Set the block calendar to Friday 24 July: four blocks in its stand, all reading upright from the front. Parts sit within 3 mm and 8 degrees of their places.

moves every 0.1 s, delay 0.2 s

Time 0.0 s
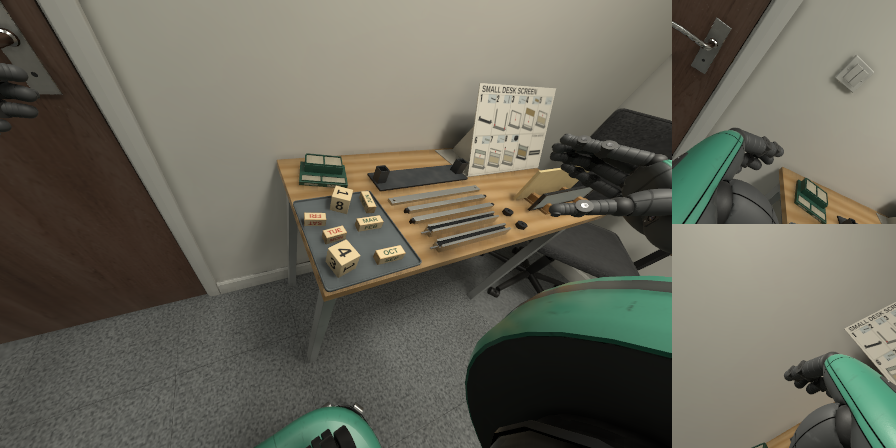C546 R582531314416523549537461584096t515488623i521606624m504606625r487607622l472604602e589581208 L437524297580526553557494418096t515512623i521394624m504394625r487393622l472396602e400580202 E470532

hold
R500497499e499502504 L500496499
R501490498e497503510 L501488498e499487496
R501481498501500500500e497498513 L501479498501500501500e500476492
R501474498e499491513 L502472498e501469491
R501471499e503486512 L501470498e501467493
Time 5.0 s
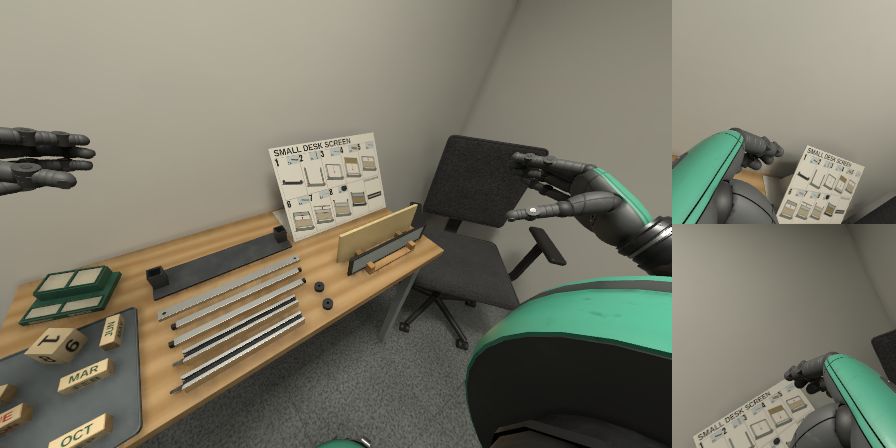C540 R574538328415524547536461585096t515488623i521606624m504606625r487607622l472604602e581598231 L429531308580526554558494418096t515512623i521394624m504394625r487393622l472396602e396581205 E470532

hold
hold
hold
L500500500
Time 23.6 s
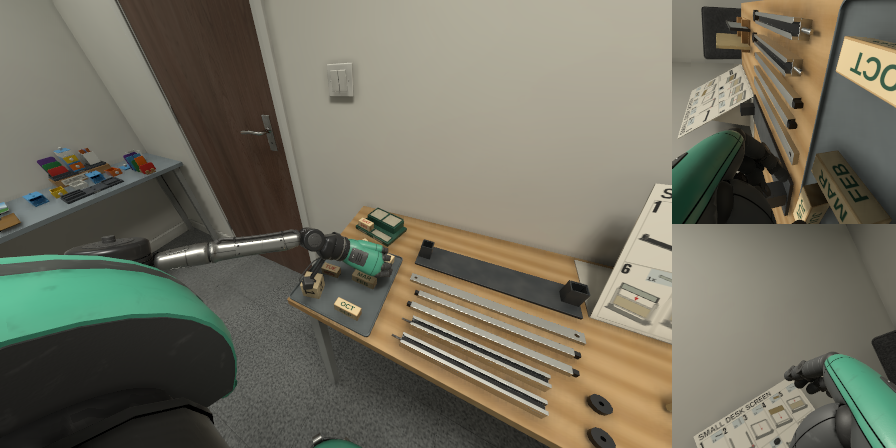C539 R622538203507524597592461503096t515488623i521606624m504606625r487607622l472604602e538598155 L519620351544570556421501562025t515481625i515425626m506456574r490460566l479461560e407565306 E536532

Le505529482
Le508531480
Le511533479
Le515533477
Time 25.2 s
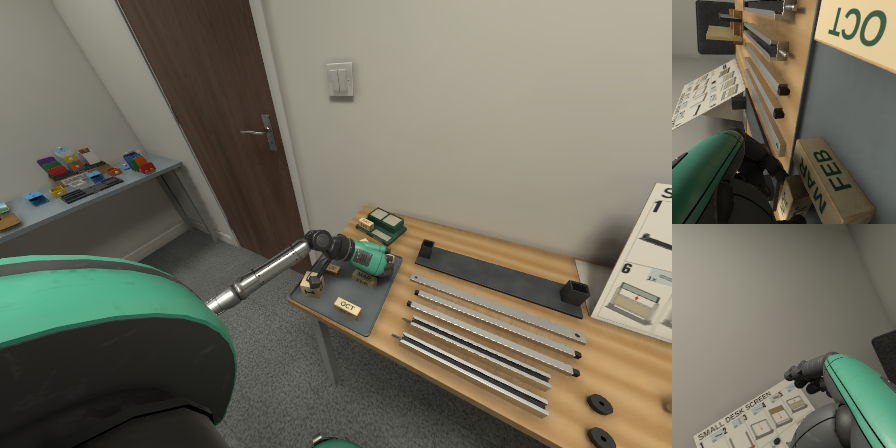C539 R622538203507524597592461503096t515488623i521606624m504606625r487607622l472604602e538598155 L522627355543571556421500561016t515475624i516431625m506457574r490460566l479461560e419590293 E536532

Lt500496500
Lt500496500i500504500
Lt500500499i500501500
Lt500495498i500506498m500500499l500500499
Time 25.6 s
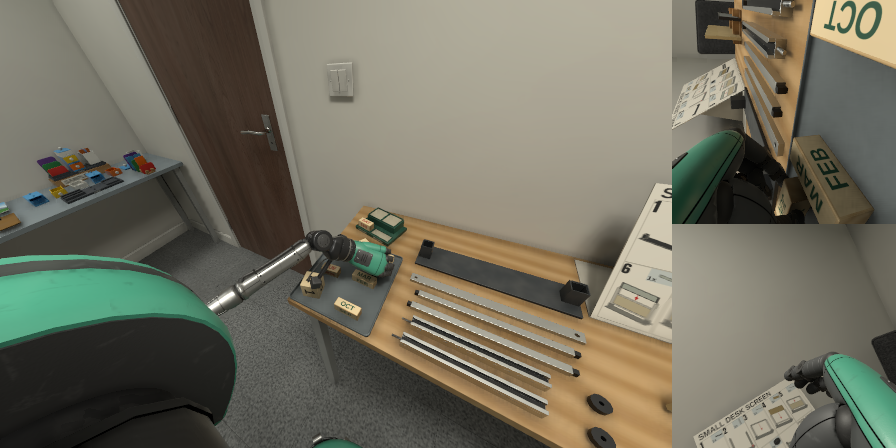C539 R622538203507524597592461503096t515488623i521606624m504606625r487607622l472604602e538598155 L522627356543571556421500561011t515471625i516434626m506456575r490460566l479461560e420590293 E536532

Lt501489497i501512497m500500497r500500497l501500497
L500498500t501486497i502514496
L500490500m500500497r500500497
L500479500t501486496i502513496m500500497r500500497l501500497
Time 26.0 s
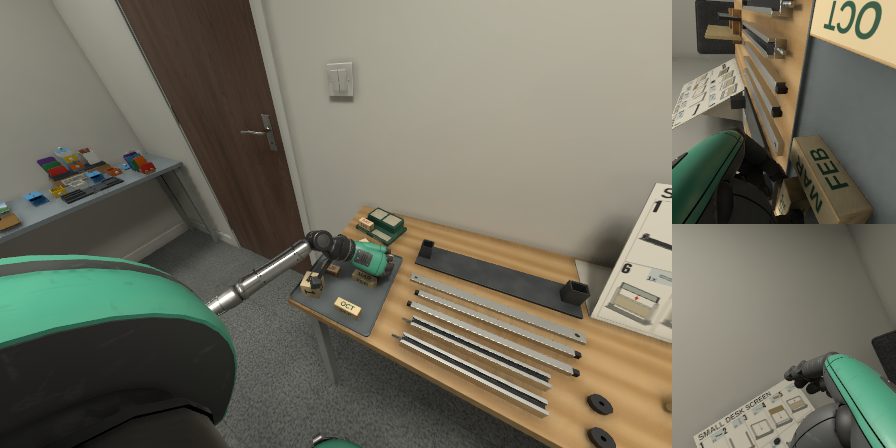C539 R622538203507524597592461503096t515488623i521606624m504606625r487607622l472604602e538598155 L522626355543571556421500561009t515470624i515436625m506456572r490460563l479461558e419590293 E536532

L500464500499499500500m500500497e498493507
L498454501497498499500m500500497r500500497e497491510
L493452504489492497500i502514496m500500497r500500497l500500498e496490510
L487459507481486495500e495492506
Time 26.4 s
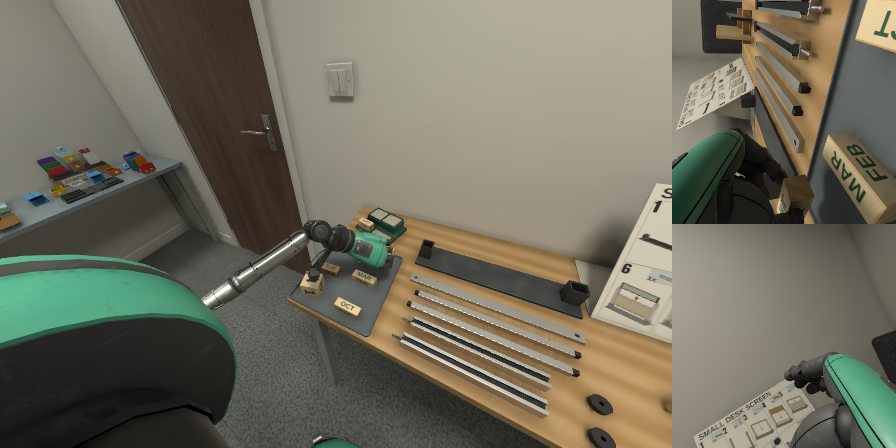C539 R622538203507524597592461503096t515488623i521606624m504606625r487607622l472604602e538598155 L521614356543571556420501560009t515469624i516436625m506456569r490460560l480461555e418587295 E536532

L482474510476483492500m500500497r500499497l500500498
L480488511474482489500
L478497511473481487500m500500497l500499499
L476499512474482486500
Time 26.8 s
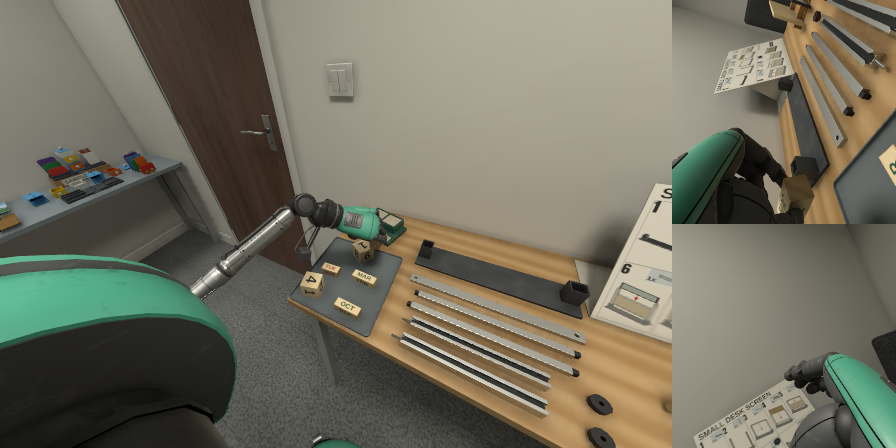C539 R622538203507524597592461503096t515488623i521606624m504606625r487607622l472604602e538598155 L515602359540582540410525537009t515469624i516436625m506456565r491459557l479461553e416586295 E536532

L473501513474482486500m500499498r499499499l500499499
L472500514473482488500
L471500515472482493500
L472499515471483498500r500498499l500499499
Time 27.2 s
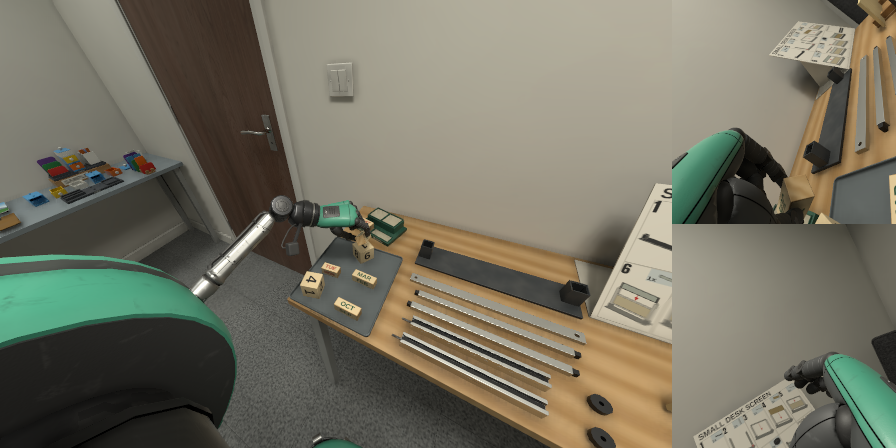C539 R622538203507524597592461503096t515488623i521606624m504606625r487607622l472604602e538598155 L503602364549586516414550493009t515469624i516436625m506455563r490458556l479460552e414589289 E536532

L474499514470485503500
L477499514469486505500
L479500513469486505500
L480500512469485503500
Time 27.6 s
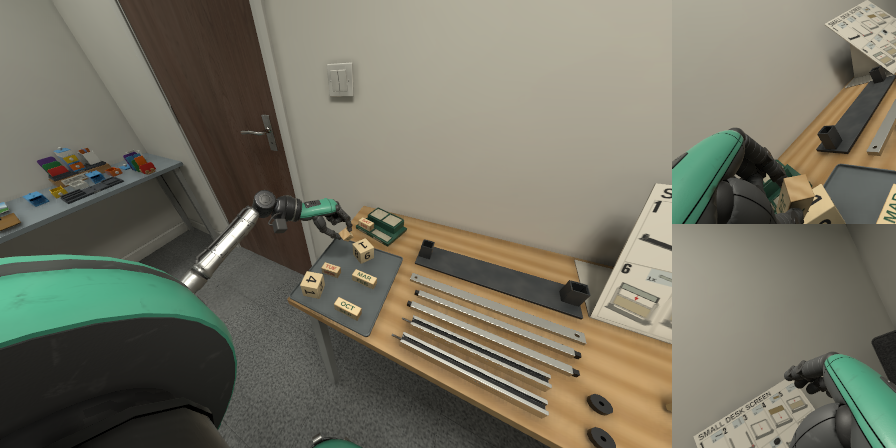C539 R622538203507524597592461503096t515488623i521606624m504606625r487607622l472604602e538598155 L493602368545589492417539459009t515469624i516436625m506455563r490457555l478459551e411584293 E536532

L481503510469485501500
L481507510470484499500
L483520509474485498500
L487532506480487498500
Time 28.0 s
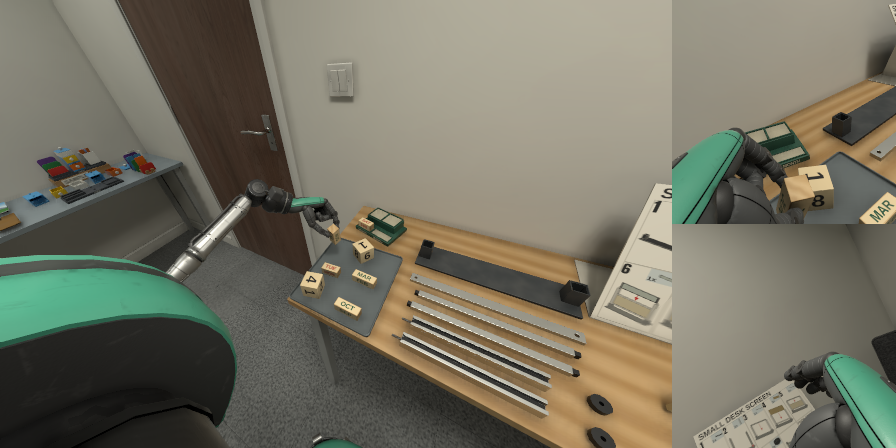C539 R622538203507524597592461503096t515488623i521606624m504606625r487607622l472604602e538598155 L484604372550578462431509428009t515469624i516436625m506455563r490457555l478459551e410579298 E536532

L493533503488493498500
L497525501
L500514500
hold
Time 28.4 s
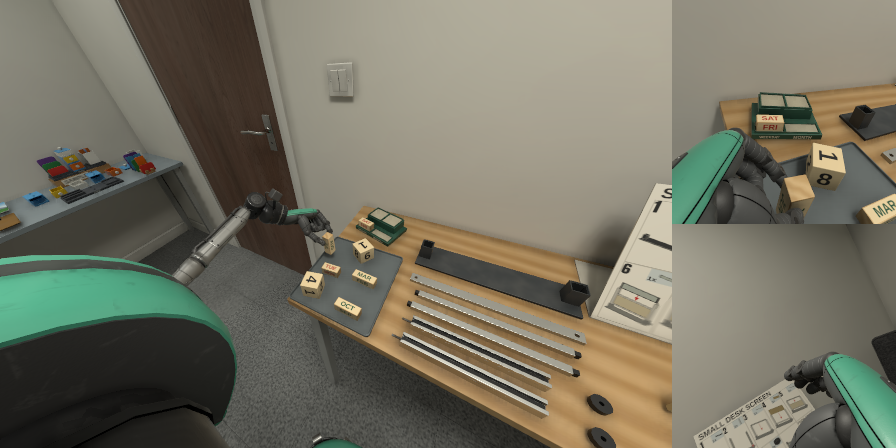C539 R622538203507524597592461503096t515488623i521606624m504606625r487607622l472604602e538598155 L482615373556570455438499422009t515469624i516436625m506455563r490457555l478459551e413581297 E536532

hold
hold
L500501500
L500503500500499501500
L500505500
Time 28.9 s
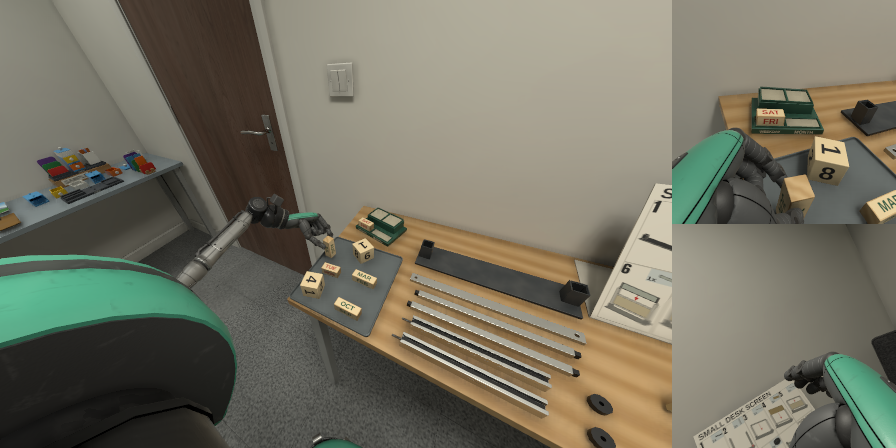C539 R622538203507524597592461503096t515488623i521606624m504606625r487607622l472604602e538598155 L482616373555571456438500422009t515469624i516436625m506455563r490457555l478459551e413582297 E536532

L500506500500500502500
L500506500
L500506500
L500505500
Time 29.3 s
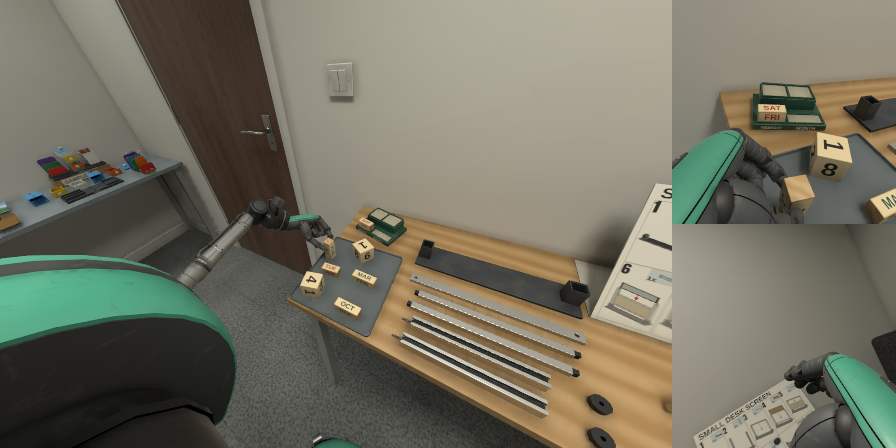C539 R622538203507524597592461503096t515488623i521606624m504606625r487607622l472604602e538598155 L482619373554572456438498421009t515469624i516436625m506455563r490457555l478459551e413582297 E536532

L500503500
hold
hold
Lt500491498i501510497
Lt500497499i500503499
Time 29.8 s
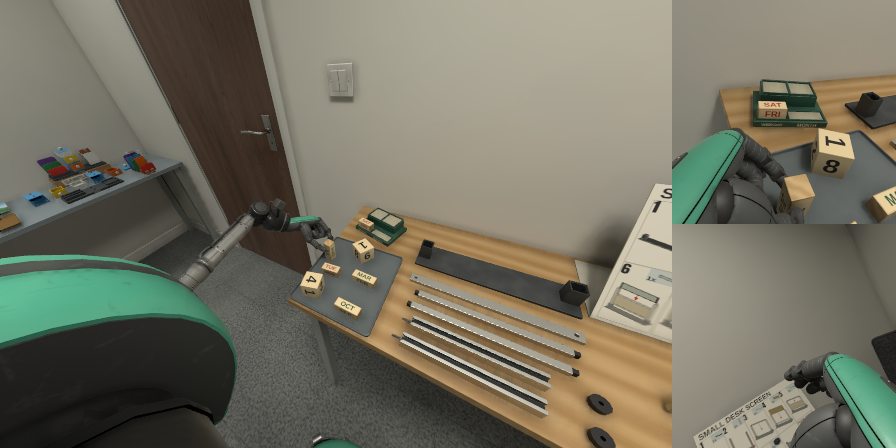C539 R622538203507524597592461503096t515488623i521606624m504606625r487607622l472604602e538598155 L482620373554572456438498421010t516470624i516435625m506455563r490457555l478459551e414583297 E536532

Lt500501500i500499500
Lt500501500i500499500
Lt500502500i500498500
Lt500502500i500498500
Lt500504500i500496500
Lt500504500i500497500m500501503r500501502l500501501
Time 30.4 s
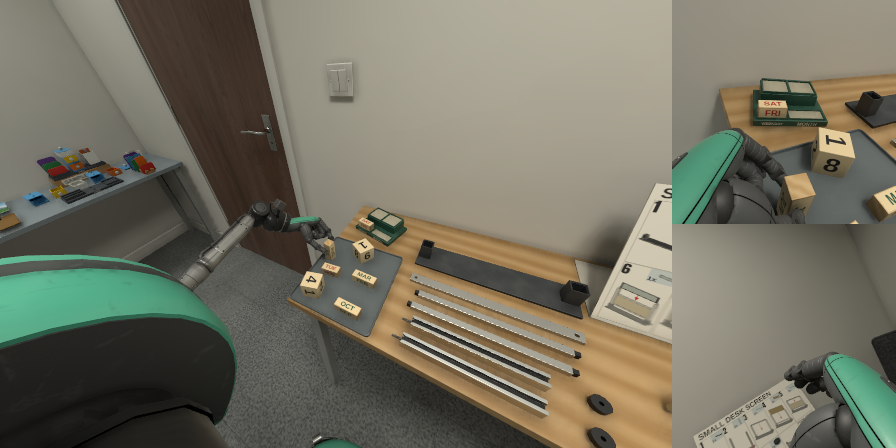C539 R622538203507524597592461503096t515488623i521606624m504606625r487607622l472604602e538598155 L482620373554572456438498421013t516472624i515433625m506455563r490457555l478459551e414583297 E536532

Lm500501506r500504504l501502505
Lr500501505l500501504
Lm500500506r500501503l500501503
Lm500500506r500499505l500501504
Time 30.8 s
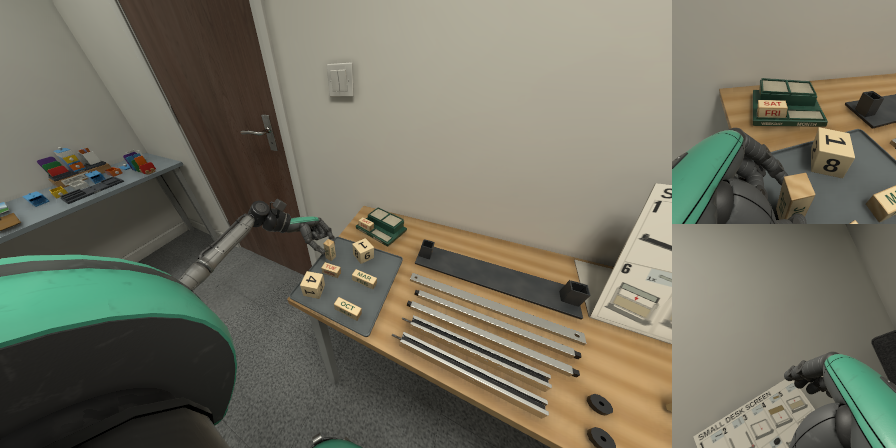C539 R622538203507524597592461503096t515488623i521606624m504606625r487607622l472604602e538598155 L482620373554572456438498421018t516476624i515430625m506456568r490459560l478460555e414583297 E536532

Ll501501504
Lt499501500l501500504
Lr500500502
L500498500t499504500i499497500
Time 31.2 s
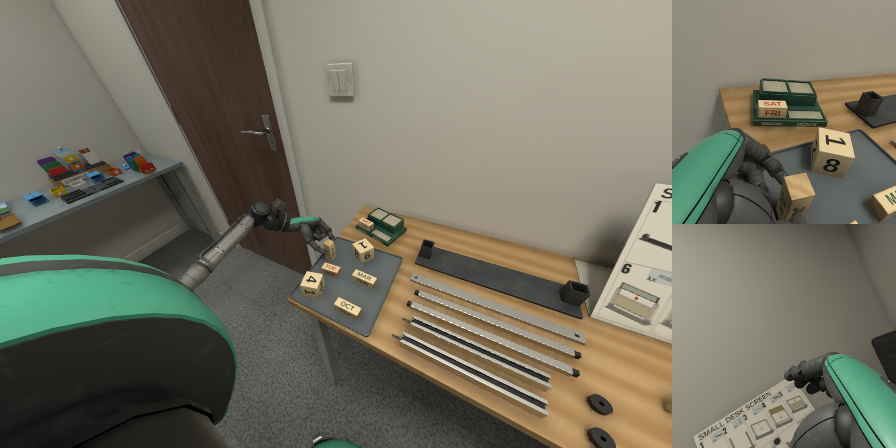C539 R622538203507524597592461503096t515488623i521606624m504606625r487607622l472604602e538598155 L482620373554572456438498421018t515476624i515430625m507456574r490459564l479461559e414583297 E536532

L500491500t500505500i500496500r500501501
L500482500501500500500r500501501
L501470499506500502500i500498500
L503464496512500505500
L505469493521499508500
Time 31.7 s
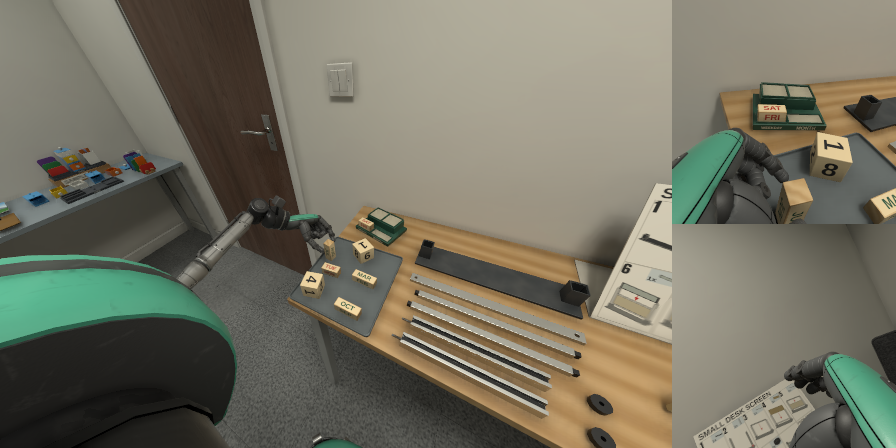C539 R622538203507524597592461503096t515488623i521606624m504606625r487607622l472604602e538598155 L482616373554572457438499421025t515481624i515426625m507456574r490460566l479461560e411581296 E536532

L507481491529497511500
L508492490532495512500
L508496489532494512500
L508499489531492512500
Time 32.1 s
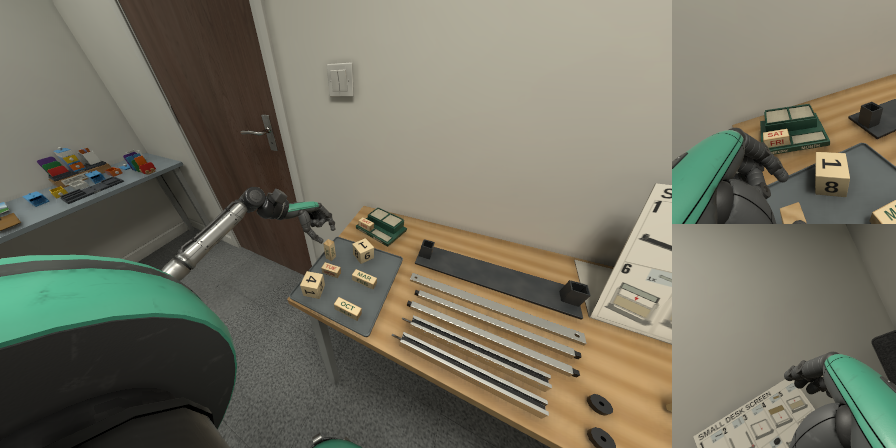C539 R622538203507524597592461503096t515488623i521606624m504606625r487607622l472604602e538598155 L484606371544589485439517422025t515481624i515425625m507456574r490460566l479461560e403578288 E536532

L509500489531491512500e507526465
L510502489529489515500e528544461
L511502490526487519500e542548463
L512501491523485523500e546540473
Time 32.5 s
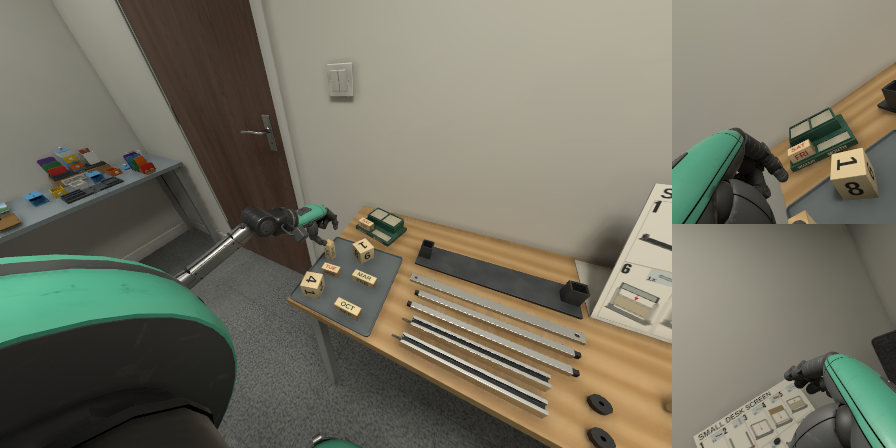C539 R622538203507524597592461503096t515488623i521606624m504606625r487607622l472604602e538598155 L487605368527592530443540428025t515481624i515425625m507456574r490460566l479461560e405588274 E536532

L513501492518485526500
L513501493512486529500
L512501494508488532500
L512502495504490534500
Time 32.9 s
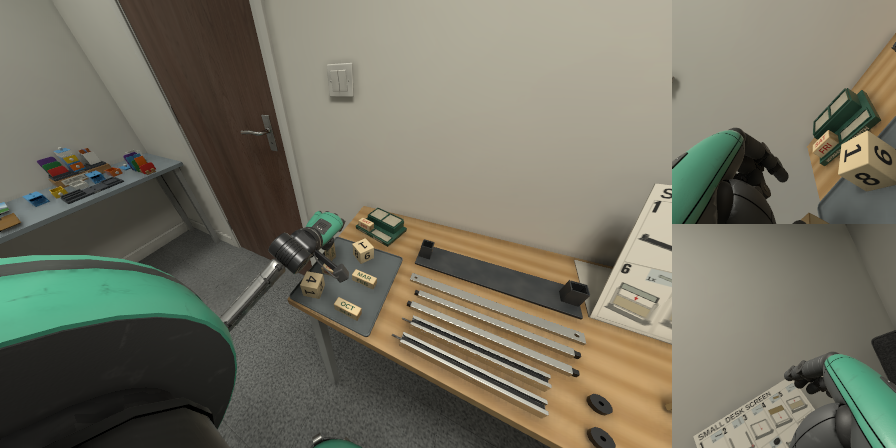C539 R622538203507524597592461503096t515488623i521606624m504606625r487607622l472604602e538598155 L490606366489581557443542429025t515481624i515425625m507456574r490460566l479461560e423602268 E536532

L511504495501492535500
L511509495499495535500
L509515495499497532500
L506522497499498521500
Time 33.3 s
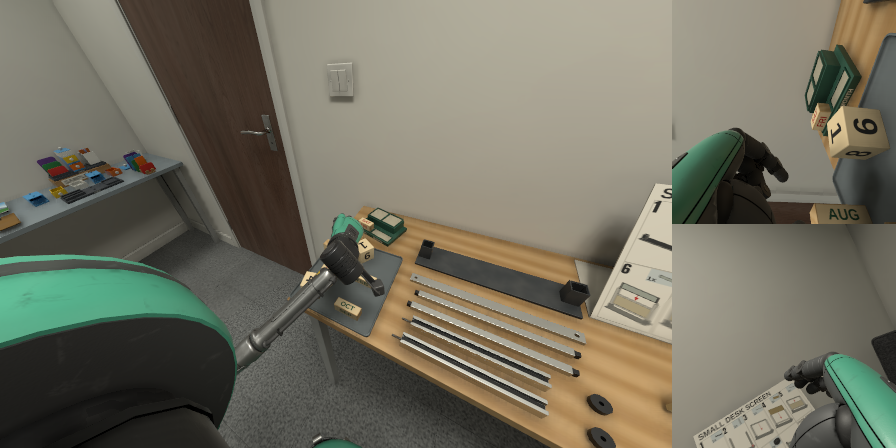C539 R622538203507524597592461503096t515488623i521606624m504606625r487607622l472604602e538598155 L493606363446562557438517423025t515481624i515425625m507456574r490460566l479461560e436604277 E536532

L502523498499499510500
L500516499
hold
hold
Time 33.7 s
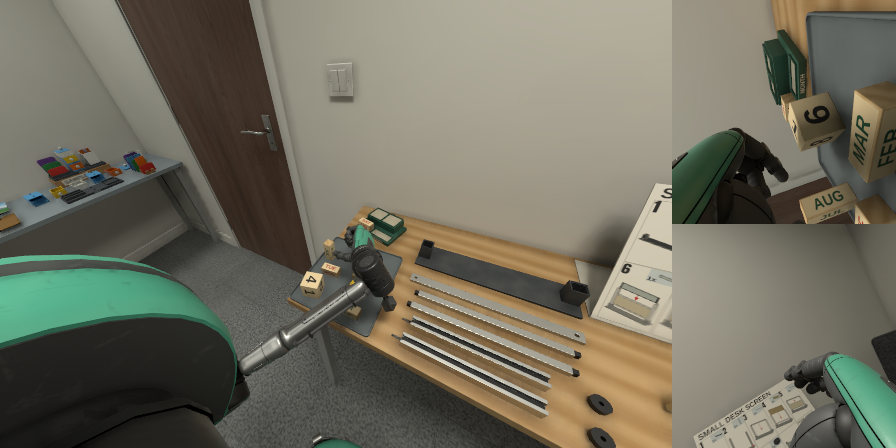C539 R622538203507524597592461503096t515488623i521606624m504606625r487607622l472604602e538598155 L495614362430547555438499422025t515481624i515425625m507456574r490460566l479461560e440604279 E536532

hold
L494504506
L488509511501500499500t500497500i500503500
L485511513t500496500i500504500
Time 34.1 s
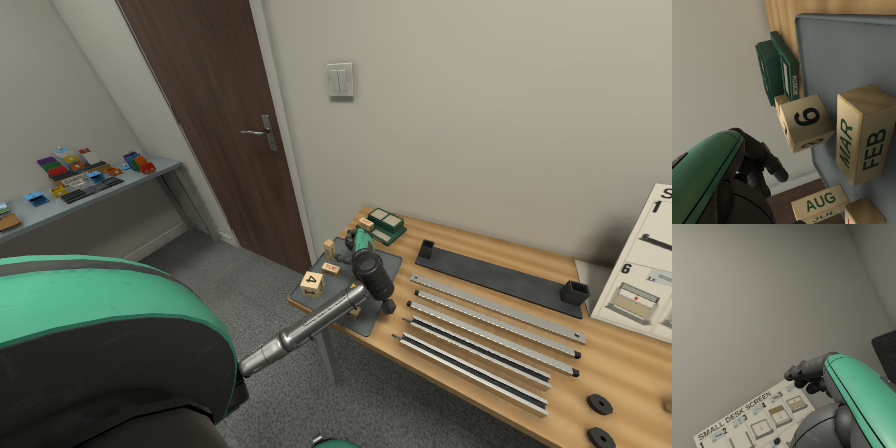C539 R622538203507524597592461503096t515488623i521606624m504606625r487607622l472604602e538599155 L493615363431547555438500422025t515481624i515425625m507456574r490460566l479461560e439604279 E536532

L485510513t500498500i500502500
L485509512t500496500i500505500
L487509510t500496500i500505500
L492505506i500505500
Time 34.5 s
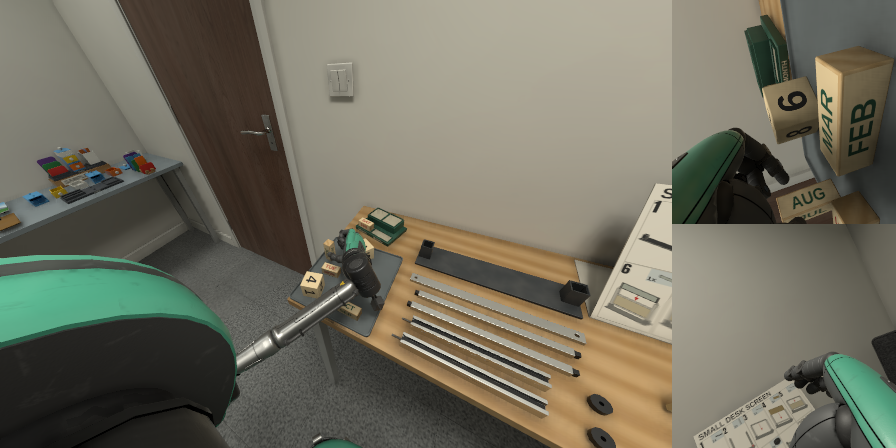C539 R622538203507524597592461503096t515488623i521606624m504606625r487607622l472604602e538598155 L488619368431547555438501422020t515478624i515429626m507456574r490460566l479461560e435603279 E536532

Lt500496500i500506500
Lt500496500i500505500
Li500506500
Lt500501500i500502499
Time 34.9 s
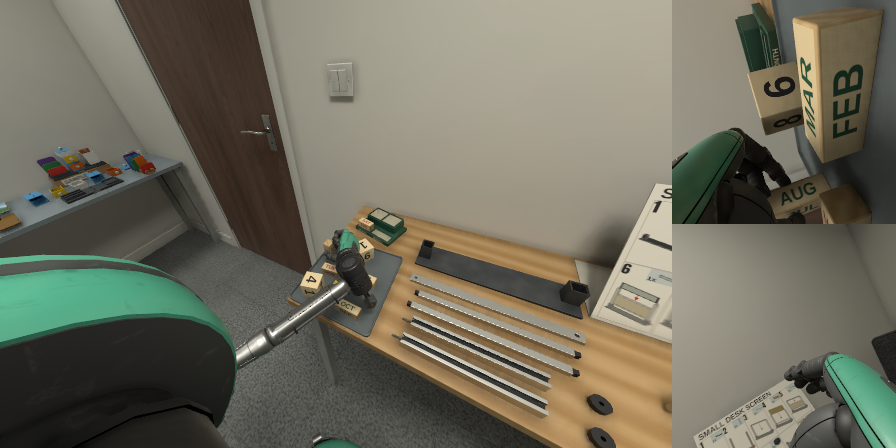C539 R622538203507524597592461503096t515488623i521606624m504606625r487607622l472604602e538598155 L486621370431547555438501422012t515473624i515435626m507456574r490460566l479461560e433603279 E536532

Lt500495499i501507498l500500499
L500500500t501489497i502511496m500500497r500500497l500500497
Lt501484496i502513496l501500497
L500499500m500500497r500500497
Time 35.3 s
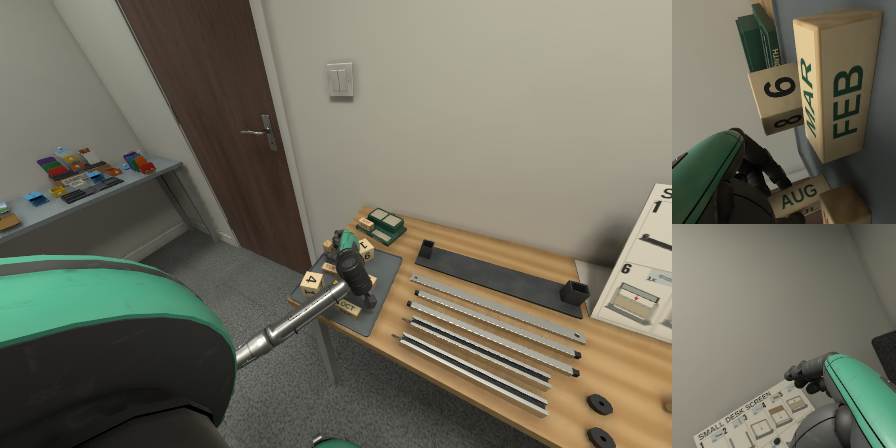C539 R622538203507524597592461503096t515488623i521606624m504606625r487607622l472604602e538598155 L486621369431547555438501422011t515473624i516438625m507456573r490460565l479461559e433603279 E536532

L500491500i502513496m500500497r500500497l501499498
L501481500m500500497l500500498
L502467501500500497500m500500497r500500497l500500498
L505458503500500492500m500500497r500500497l500500498
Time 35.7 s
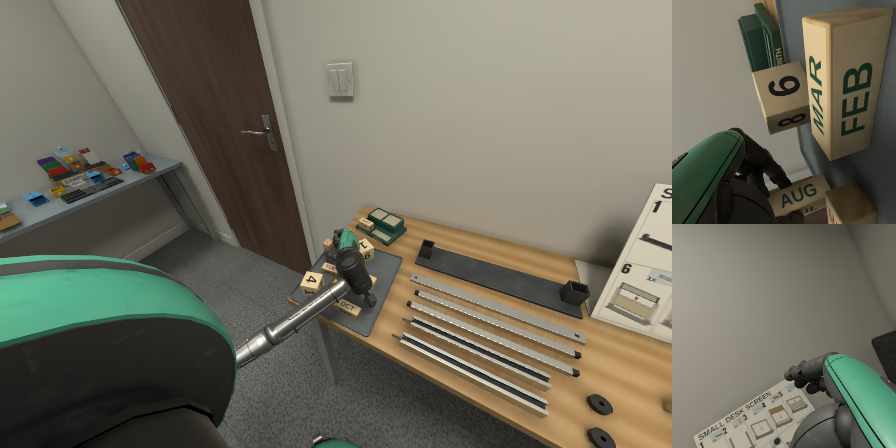C539 R622538203507524597592461503096t515488623i521606624m504606625r487607622l472604602e538598155 L486617369431547555438501422010t515472624i516438625m507456569r490460561l479460556e434603279 E536532

L511461507501502482500e504499508
L516473510501505473500m500500497r500499497l500499498
L518485512501507468500
L519493512501509468500t502486496m500500497l500499498
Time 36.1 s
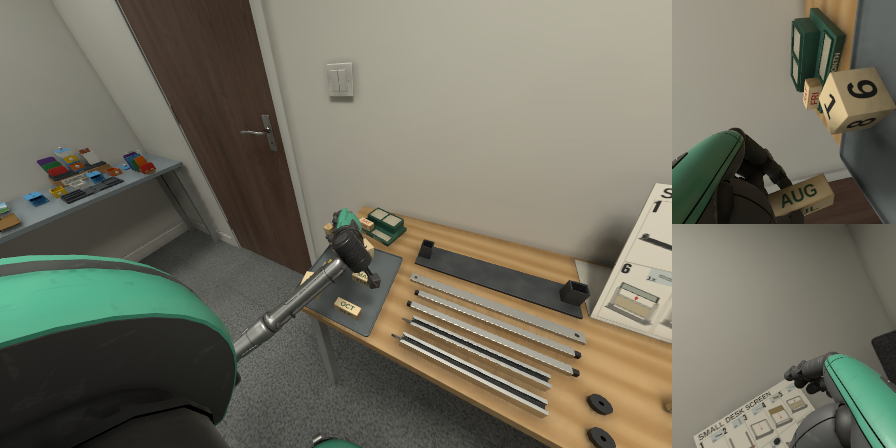C539 R622538203507524597592461503096t515488623i521606624m504606625r487607622l472604602e538598155 L491603372446561558437516424010t515472624i516438625m507456566r491460558l479460553e435602282 E536532

L519497512499511469500m500499498r499499499
L519498513496513470500
L520499515492515472500
L520499516488517474500r500498499l500499499
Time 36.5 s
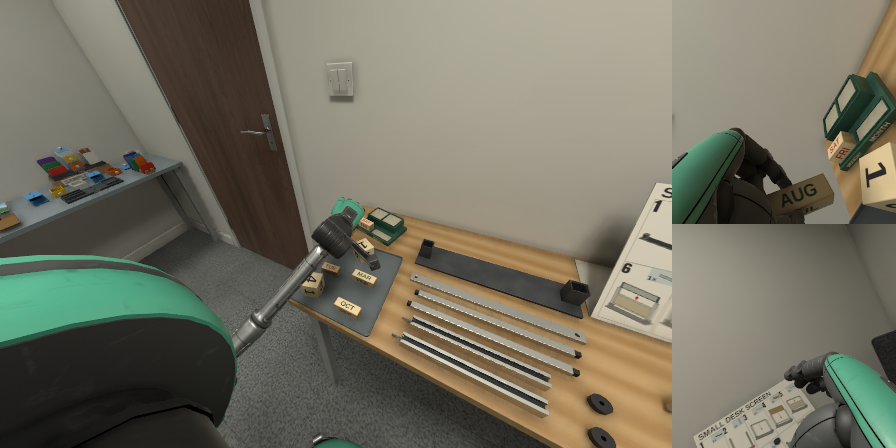C539 R622538203507524597592461503096t515488623i521606624m504606625r487607622l472604602e538598155 L501602377486578561440542432010t515472624i516438625m507455563r490459557l478459551e433602279 E536532

L521499517483517477500
L521498518479517481500
L521499518476517485500
L520500519474516487500
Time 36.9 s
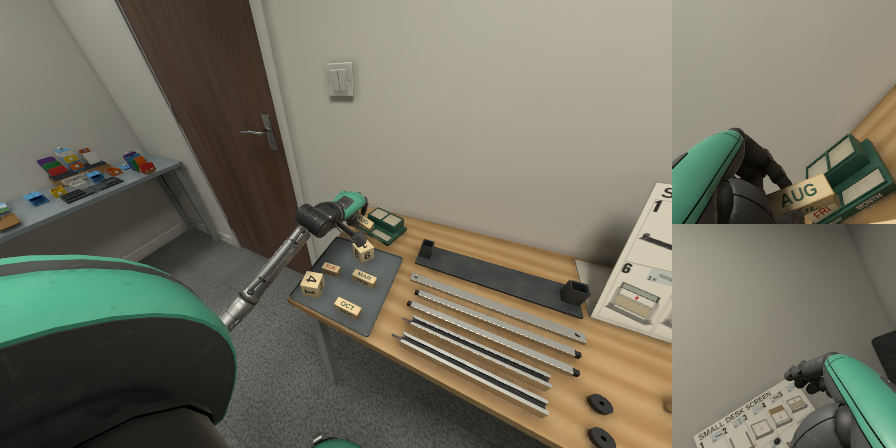C539 R622538203507524597592461503096t515488623i521606624m504606625r487607622l472604602e538598155 L511602383525588540440547436010t515472624i516438625m507455563r490457556l478458551e429596291 E536532

L520504519472515489500
L519510517472513489500
L517523513477510491500
L512536509484507494500
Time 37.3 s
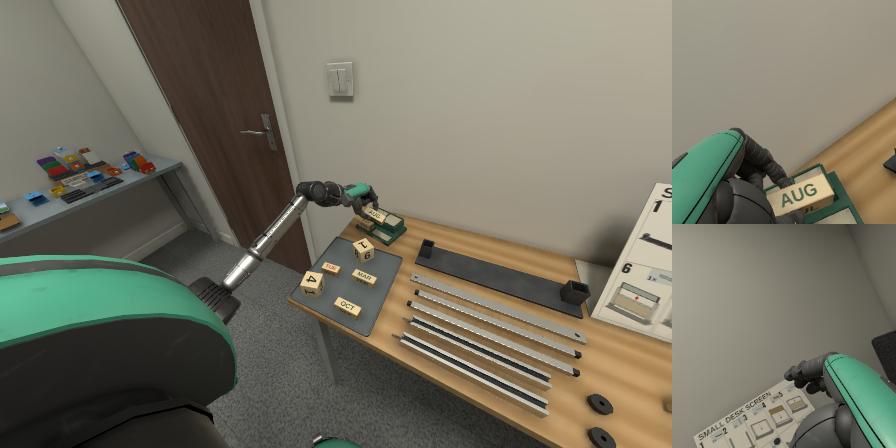C539 R622538203507524597592461503096t515488623i521606624m504606625r487607622l472604602e538598155 L520604389545589498433533433010t515472624i516438625m507455563r490457556l478458551e436586307 E536532

L506535504492504497500
L502527501
L500514500
hold
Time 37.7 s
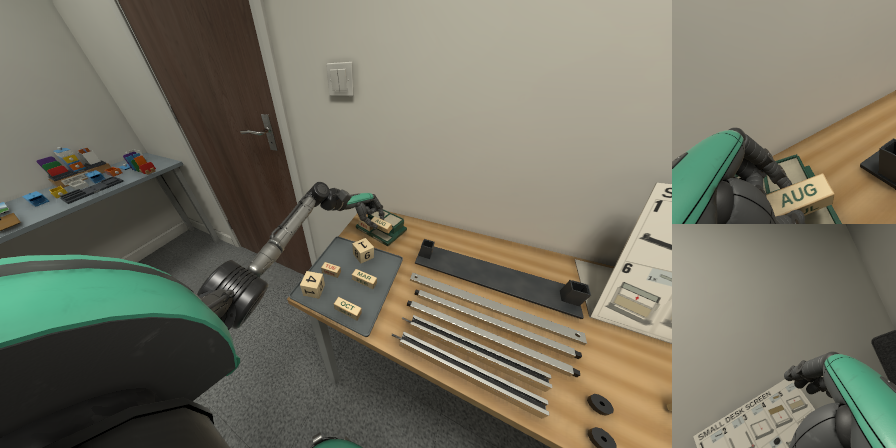C539 R622538203507524597592461503096t515488623i521606624m504606625r487607622l472604602e538598155 L524616391550585481430527434010t515472624i516438625m507455563r490457556l478458551e446585310 E536532

hold
hold
L499501500500500501500
L500503500499501501500
L500505501
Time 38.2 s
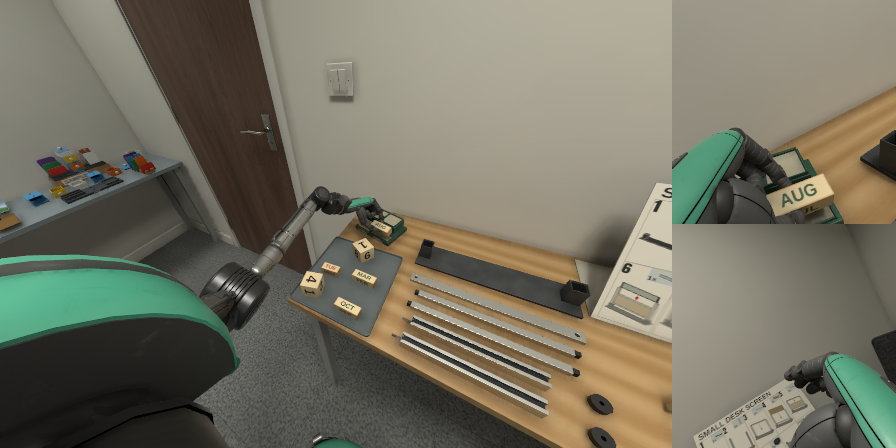C539 R622538203507524597592461503096t515488623i521606624m504606625r487607622l472604602e538598155 L524618391549585482430526434010t515472624i516438625m507455563r490457556l478458551e446586310 E536532

L500506501499501501500
L500505501499502501500
L500505501
L500505501
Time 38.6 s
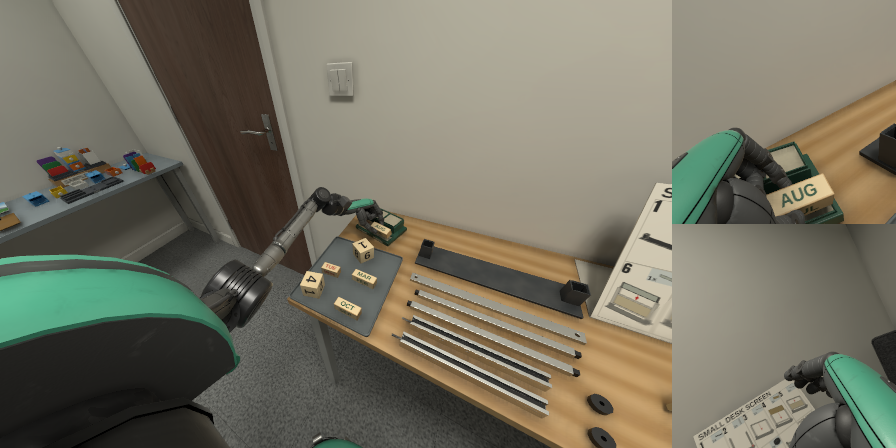C539 R622538203507524597592461503096t515488623i521606624m504606625r487607622l472604602e538598155 L524621391548585479428524435010t515472624i516438625m507455563r490457556l478458551e448585311 E536532

L500506500
L500505500
hold
hold
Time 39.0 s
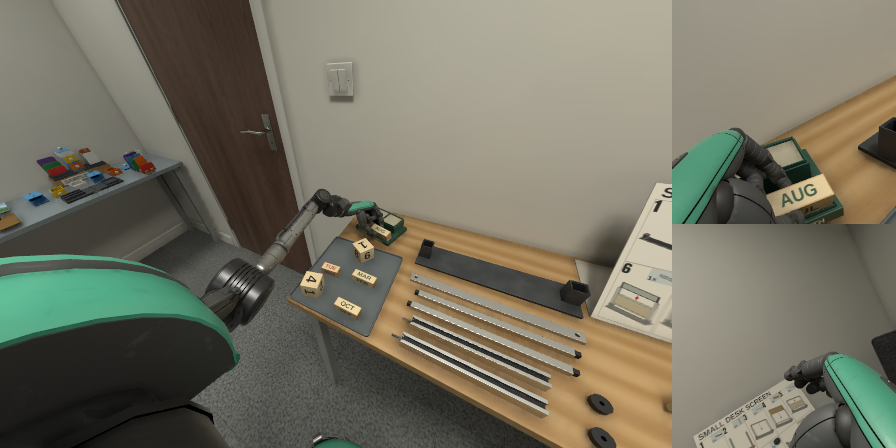C539 R622538203507524597592461503096t515488623i521606624m504606625r487607622l472604602e538598155 L524623391548585479428524435010t515471624i516438625m507455563r490457556l478458551e449585311 E536532

Lt502488497i502513496
Lt501494499i501506499
Lt500501500i499500500
Li500499500
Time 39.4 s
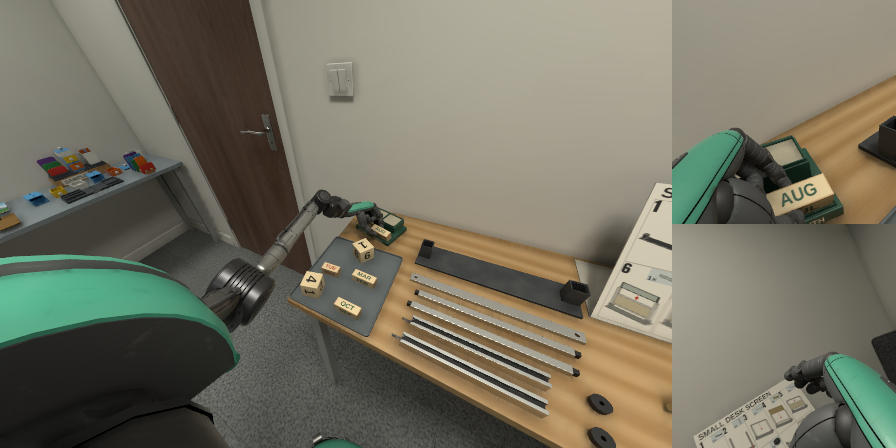C539 R622538203507524597592461503096t515488623i521606624m504606625r487607622l472604602e538598155 L524623391548585479428524435010t516471624i516437626m507455563r490457556l478458551e449585311 E536532

Lt500502500i500499500
Lt500502500i500499500
Lt500504500i500498499
Li500495499m500501505r500501502l500501501
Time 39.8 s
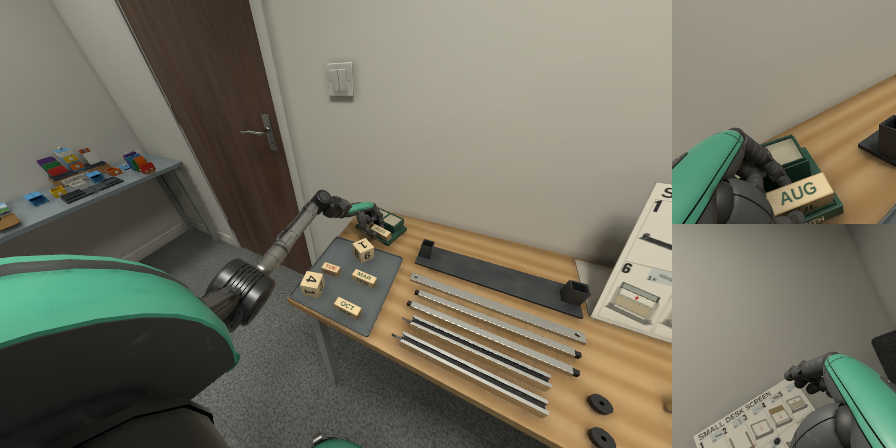C539 R622538203507524597592461503096t515488623i521606624m504606625r487607622l472604602e538598155 L524623391548585479428524435014t515473624i516434626m507455563r490457556l478458551e449585311 E536532

Lm500502507r500502506l501502505
Lm500502508r500502504l500502504
Lm499500506r500503504l501502506
Lm499499504r500501505
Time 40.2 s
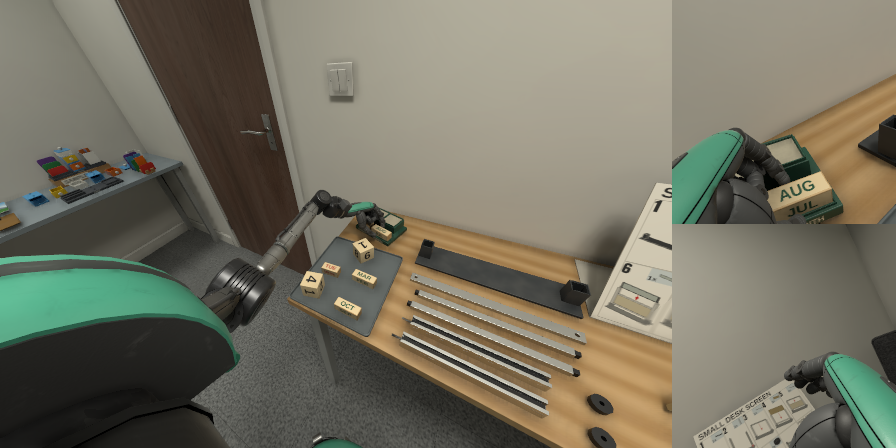C539 R622538203507524597592461503096t515488623i521606624m504606625r487607622l472604602e538598155 L524623391548585479428524435018t515476624i516430625m507457571r490459560l478460555e449585311 E536532

Ll501500504
Lm500500502l500500502
Lr500500502
hold
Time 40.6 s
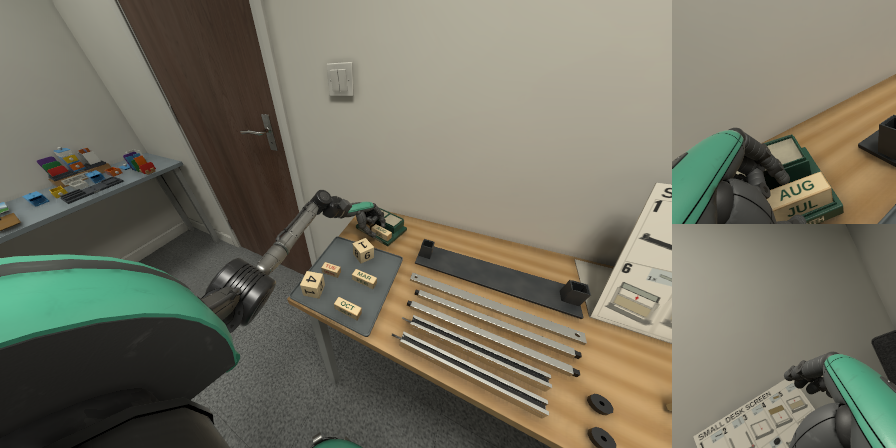C539 R622538203507524597592461503096t515488623i521606624m504606625r487607622l472604602e538598155 L524623391548585479428524435019t515476624i516429625m506457574r490460565l479461559e449585311 E536532

L500495500
L499488500t499502500i499498500
L498477498501499501500t499508500i499493500
L496467494502498501500t500513500i500488500
L489466486506495503500t500514500i500487500
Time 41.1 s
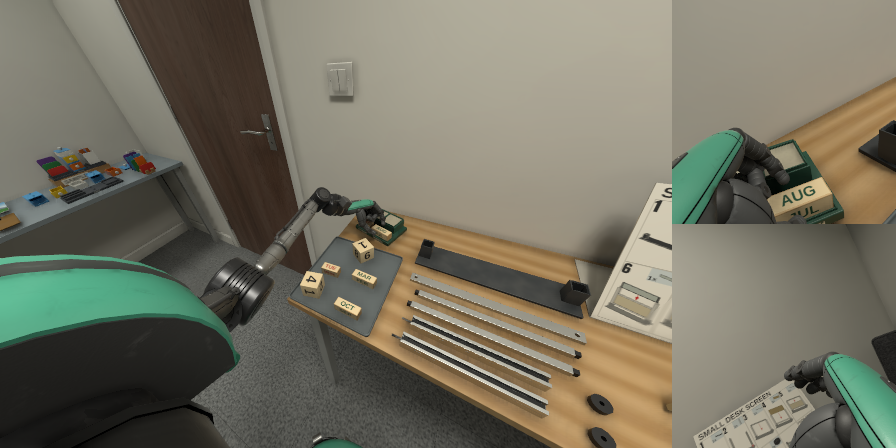C539 R622538203507524597592461503096t515488623i521606624m504606625r487607622l472604602e538598155 L523618391547586480428524435022t515479624i515427625m506457574r490460566l478461559e447584311 E536532

L480473477510491506500
L475481467514487508500e448512467
L472489459517484510500e449513458
L470496455518482513500e458514451
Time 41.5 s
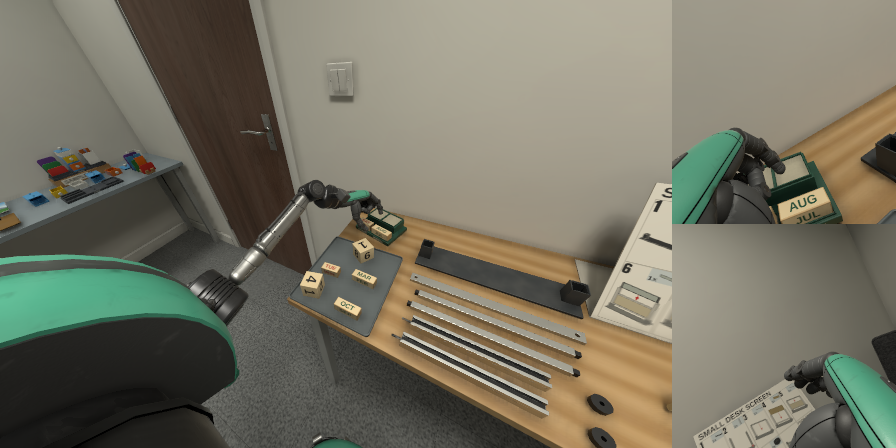C539 R622538203507524597592461503096t515488623i521606624m504606625r487607622l472604602e538598155 L516607383542591497435528430042t515492624i515414625m506457574r490460566l478461559e430588303 E536532

L469500454516481516500
L468500456512480519500
L468501457507480522500
L468500459503480524500
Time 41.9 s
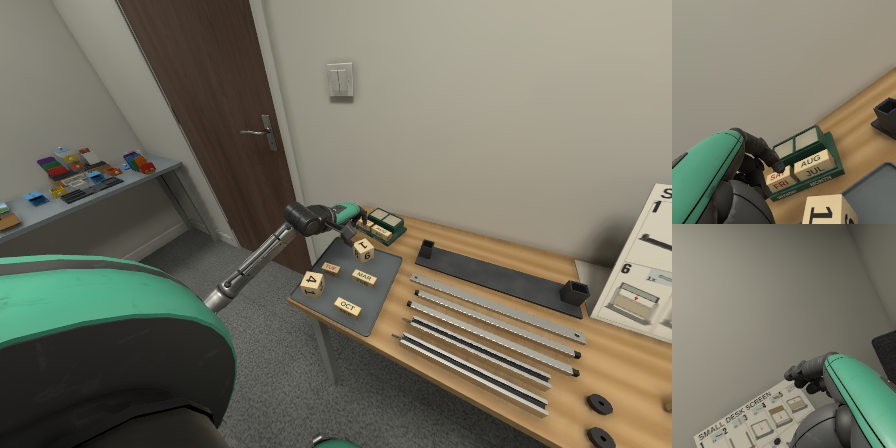C539 R622538203507524597592461503096t515488623i521606624m504606625r487607622l472604602e538598155 L501606364514595529450532420042t515493624i515414625m506457574r490460566l478461559e417593284 E536532

L468501460497481526500
L468503461493482527500
L469508463491484527500
L473514468490487524500
